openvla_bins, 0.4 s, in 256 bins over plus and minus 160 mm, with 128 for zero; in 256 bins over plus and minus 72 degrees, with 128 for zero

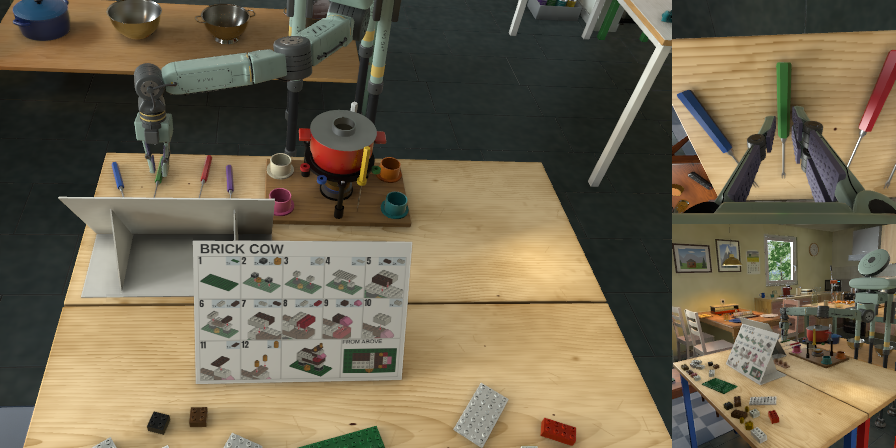R -468 -152 1641, -9 76 64, 99 4 9, 21. Base. Camera 1139, 9 -70 -71

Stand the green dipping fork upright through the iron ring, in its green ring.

127 135 135 128 128 128 43 128 128 128
